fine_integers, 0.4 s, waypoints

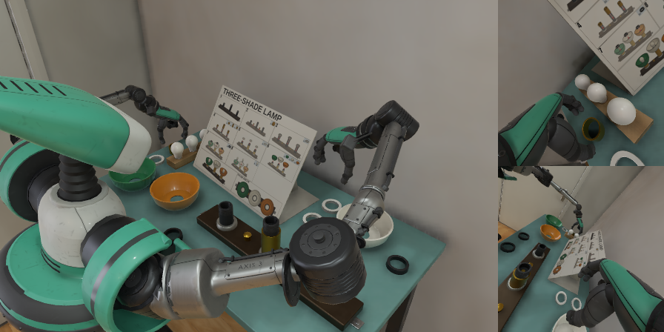R 540 -232 273, 3 14 -99, 17 97 14, 65, tips 15 7 124, 23 86 125, 6 86 125, -10 40 66, -22 39 60. L 563 463 59, 0 0 -100, -97 26 0, 65, tips 15 -7 124, 23 -87 125, 6 -87 125, -10 -40 66, -22 -39 60. Base. Camera -140 -652 823, 57 59 -57, 71 -70 -1
54048,-23151,27283,2683,31042,2245,6493,1501,650,12448,2341,8640,12543,636,8647,12522,-1019,4021,6602,-2164,3878,5954,56349,46308,5891,19101,-24940,44,6483,1474,-681,12430,2346,-8656,12538,622,-8674,12521,-979,-4000,6586,-2166,-3861,5977,0,0,0

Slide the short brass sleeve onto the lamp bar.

54036,-23167,27263,2681,31046,2245,6475,1496,660,12449,2331,8596,12541,631,8618,12519,-1026,4025,6542,-2139,3875,5961,56478,46149,1822,19142,-24982,-85,6460,1502,-630,12434,2349,-8639,12538,628,-8692,12517,-982,-3993,6572,-2138,-3904,6031,-1,8,-1
